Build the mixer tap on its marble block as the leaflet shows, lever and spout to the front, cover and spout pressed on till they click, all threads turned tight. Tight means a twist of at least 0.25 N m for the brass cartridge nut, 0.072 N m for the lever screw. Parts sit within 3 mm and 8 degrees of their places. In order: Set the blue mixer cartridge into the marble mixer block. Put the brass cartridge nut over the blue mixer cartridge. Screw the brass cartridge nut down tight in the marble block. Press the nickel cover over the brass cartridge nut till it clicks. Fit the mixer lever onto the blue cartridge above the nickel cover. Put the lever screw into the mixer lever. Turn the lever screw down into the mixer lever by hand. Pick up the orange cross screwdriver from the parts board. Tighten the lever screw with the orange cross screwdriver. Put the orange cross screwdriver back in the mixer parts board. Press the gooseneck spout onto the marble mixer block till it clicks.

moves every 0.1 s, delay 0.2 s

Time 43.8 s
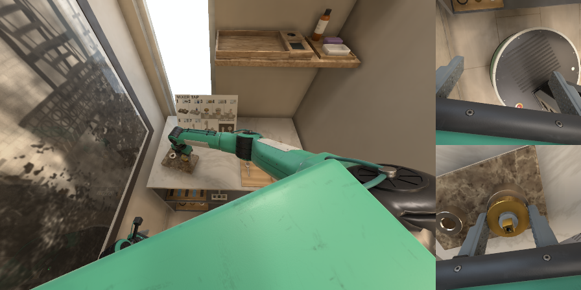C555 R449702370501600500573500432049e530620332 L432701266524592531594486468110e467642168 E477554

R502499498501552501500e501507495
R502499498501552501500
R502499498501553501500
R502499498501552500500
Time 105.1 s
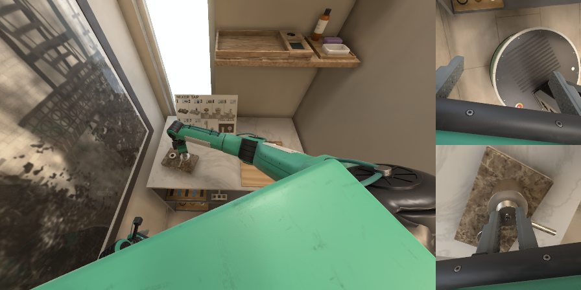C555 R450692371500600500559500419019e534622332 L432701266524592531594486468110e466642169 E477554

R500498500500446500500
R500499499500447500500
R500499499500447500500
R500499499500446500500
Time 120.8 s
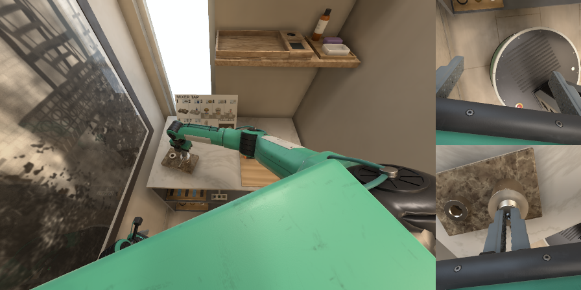C555 R450693371500600500582500443008e534619334 L432701266524592531594486468110e466642169 E477554

R502498499500554500500
R502498499500553500500
R502498499500554500500
R501498499501555500500
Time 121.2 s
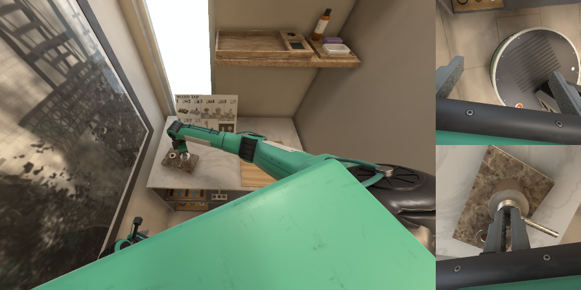C555 R450693371499600500504500400008e534623330 L432701266524592531594486468110e467642168 E477554

R501498499501555500500
R501498499500554500500
R501498499500553500500
R501498499500554500500e493506490
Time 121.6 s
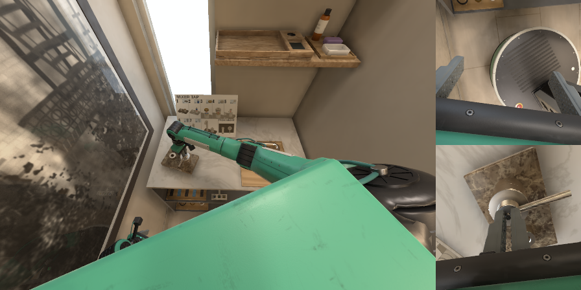C555 R450693371500600500428500431008e531628325 L432701266524592531594486468110e466642168 E477554

R500498499500555501500
R500498499500555501500
R500498499501554500500
R500498500501554500500
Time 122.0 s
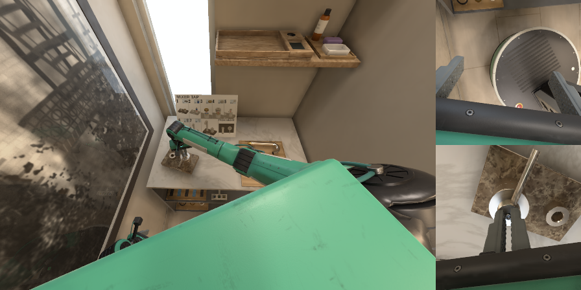C555 R450693371499600500400499508008e528631319 L432701266524592531594486468110e466642169 E477554

R500498500500554500500
R500498499500555501500e489503488
R499498499501555501500
R499498500501541500500
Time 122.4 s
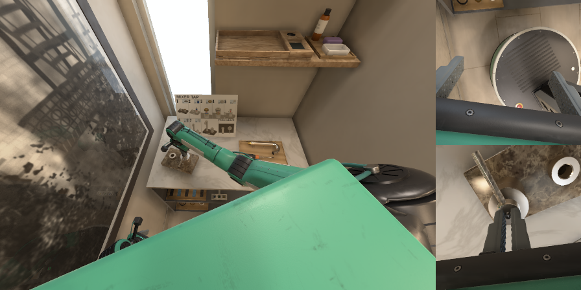C555 R450693371500600500431500572008e523634313 L432701266524592531594486468110e466642169 E477554

R499498500501519500500
hold
hold
R500498500500499501514
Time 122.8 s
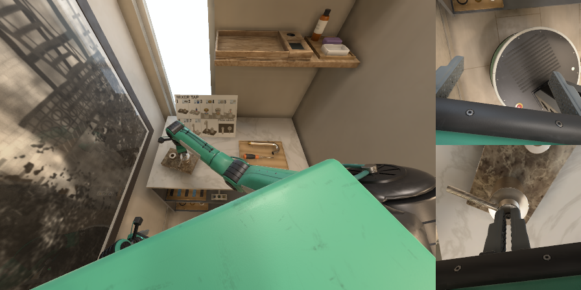C555 R450693371500600500473500596007e520635310 L432701266524592531594486468110e466642169 E477554

hold
hold
hold
hold
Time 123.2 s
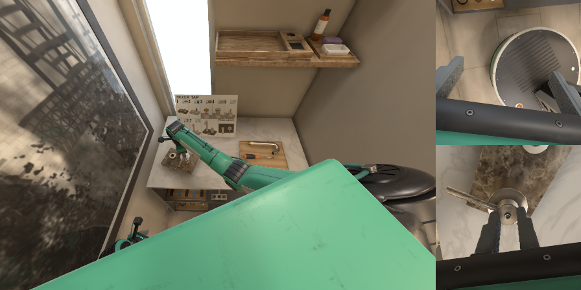C555 R449693371500600500473500596021e520635310 L432701266524592531594486468110e466642169 E477554

R501497499
R501496499
R501497499
R501498499
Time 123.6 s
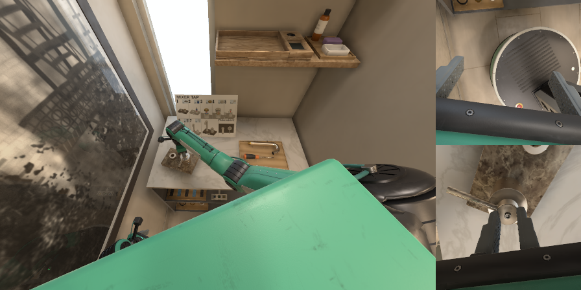C555 R449692371500600500473499596021e521635310 L432701266524592531594486468110e466642169 E477554

hold
hold
R502481499500501499500
R507466500501501498525
R527471502502502495500
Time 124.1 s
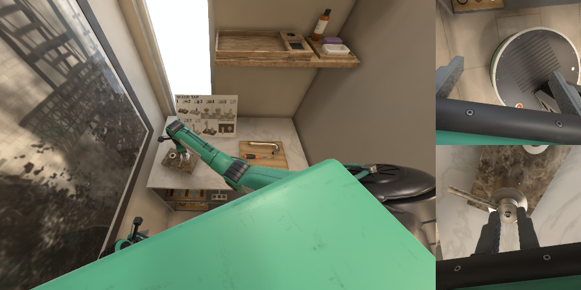C555 R450691371500600500473500596021e521635310 L432701266524592531594486468110e466642169 E477554

R550486504502503492500e531510504
R561500506501503491500e538512503
R564508506501504491500e539512500
R565511505502504491500e540510498
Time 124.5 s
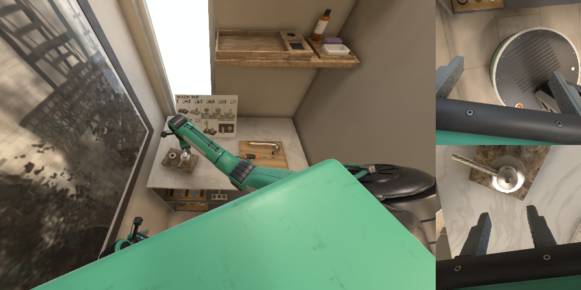C555 R464681373508600503476499597046e533639311 L432701266524592531594486468110e466643169 E477554

R564511505502503491500e540508497
R564511505501503491500e539506497
R564511505501504491500e538504497
R564511505502504490500e537502497
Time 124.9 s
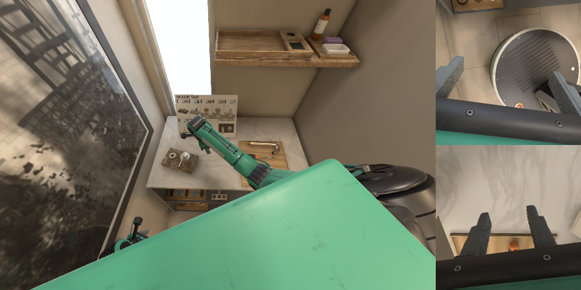C555 R496686376523597505482500598046e551643309 L432701266524592531594486468110e466642169 E477554

R563511505502504490500e536500497
R562510505501503491500e535498497
R562510505501503491500e534497497
R562511504501504491500e533496496
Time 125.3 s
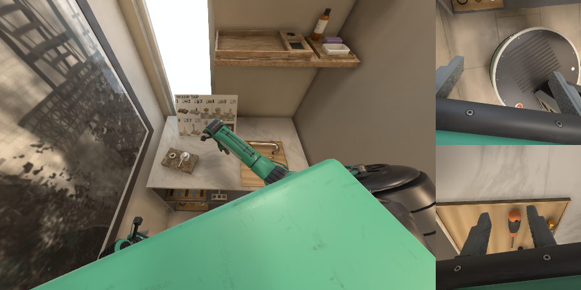C555 R521691378536593505487499599046e567643307 L432701266524592531594486468110e466642169 E477554

R563511505501504491500
R560516504501504491500
R555522503500503491500
R543524503500502492500
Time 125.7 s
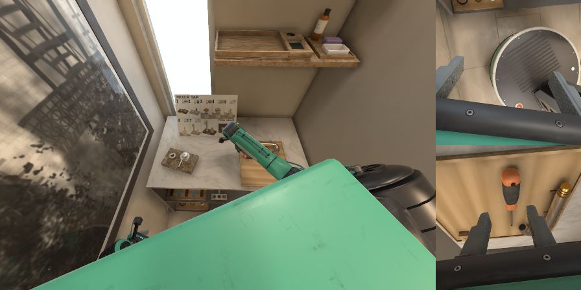C555 R549697381548587504493499600046e581641305 L432701266524592531594486468110e466643169 E477554

R529521502501502495500
R513512500501501497500
hold
R499499498
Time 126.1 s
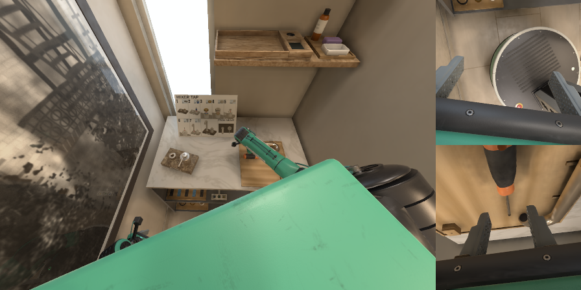C555 R566707382557582502497500600046e583641305 L432701266524592531594486468110e466643169 E477554

hold
R500501499500501500500
R497510500500504500500
R495519500500507500500e484501508
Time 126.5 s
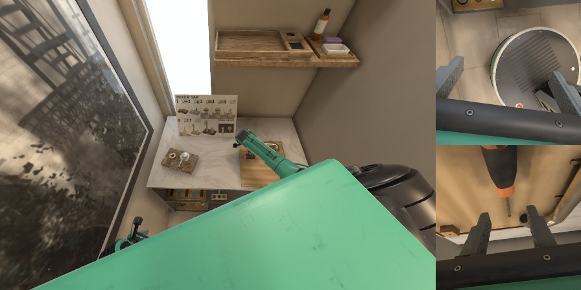C555 R566708382557582502497500600046e583641305 L432701266524592531594486468110e466643169 E477554

R496522500500505500500
R498520499
R500511499
R500502499501500501468
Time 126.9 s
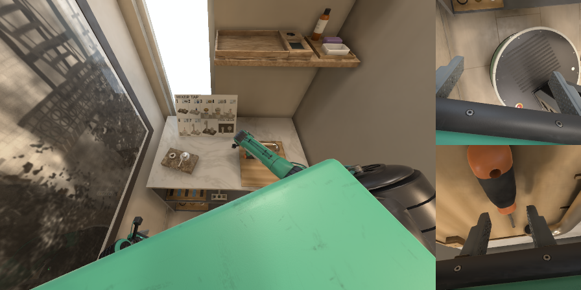C555 R564717382558582497504500600046e577641307 L432701266524592531594486468110e466643169 E477554

hold
hold
hold
hold
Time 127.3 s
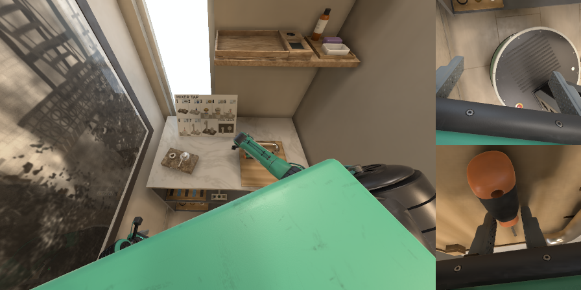C555 R564718382557582498504500600026e577642307 L432701266524592531594486468110e466642169 E477554

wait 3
R499498499
hold
hold
R499499499
hold
R499496500
R498482500500498502500
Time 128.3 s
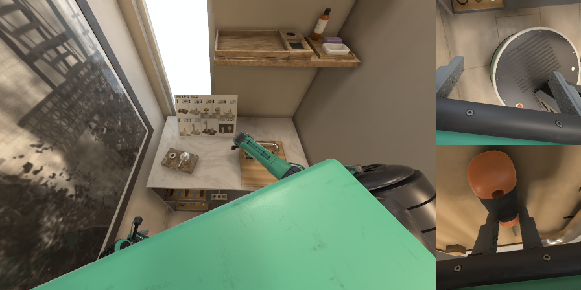C555 R564718382557582498504500600026e577642307 L432701266524592531594486468110e466642169 E477554

R495468499500496505500
R483460498500493509500
R468458498499490514500e514497496
R454464498498488517500e504498500
